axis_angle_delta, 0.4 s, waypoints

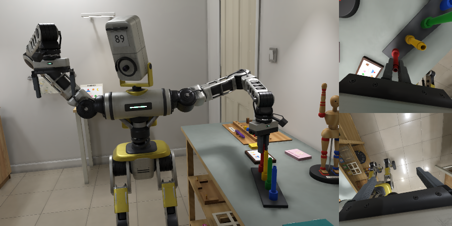R 282 -289 398, 0 0 -100, 0 -100 0, 110. L 296 488 110, -1 0 -100, 29 -96 0, 14. Base. Camera 1336 -9 559, -96 11 -24, 13 99 -5

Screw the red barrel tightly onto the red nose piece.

right position: 0.0 0.0 0.0
left position: 0.0 0.0 -0.2; rotation: 0.03 -0.03 -1.00 9.6; gripper: 3.2
base: -0.1 0.0 0.0
